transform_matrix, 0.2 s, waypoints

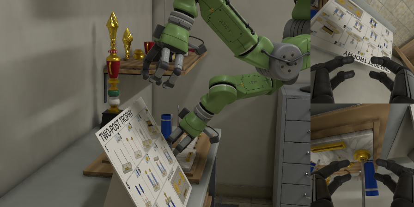R 510 174 841, 61 -8 -79, 15 99 2, 56, tips 18 -34 134, 18 37 135, -18 34 134, -18 -34 134. L 506 467 1092, 35 20 -91, -50 87 -1, 33, tips 19 25 131, 18 -25 131, -18 -24 130, -18 24 130. Base. Camera 283 1584 1270, 19 -96 -19, -98 -19 0
right matrix: -0.778 0.154 0.610 0.510 0.133 0.988 -0.080 0.174 -0.614 0.019 -0.789 0.841; gripper: 0.056; thumb: 0.018 -0.034 0.134; index: 0.018 0.037 0.135; middle: -0.018 0.034 0.134; ring: -0.018 -0.034 0.134
left matrix: -0.791 -0.498 0.355 0.506 -0.457 0.867 0.198 0.467 -0.406 -0.005 -0.914 1.092; gripper: 0.033; thumb: 0.019 0.025 0.131; index: 0.018 -0.025 0.131; middle: -0.018 -0.024 0.130; ring: -0.018 0.024 0.130
base: 0.000 0.000 0.000

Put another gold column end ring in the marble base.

right matrix: -0.777 0.156 0.610 0.505 0.133 0.988 -0.084 0.174 -0.615 0.016 -0.788 0.860; gripper: 0.054; thumb: 0.018 -0.034 0.133; index: 0.018 0.035 0.134; middle: -0.018 0.035 0.134
left matrix: -0.791 -0.498 0.355 0.505 -0.457 0.867 0.199 0.467 -0.407 -0.005 -0.913 1.092; index: 0.018 -0.024 0.131; middle: -0.018 -0.025 0.130; ring: -0.018 0.025 0.130
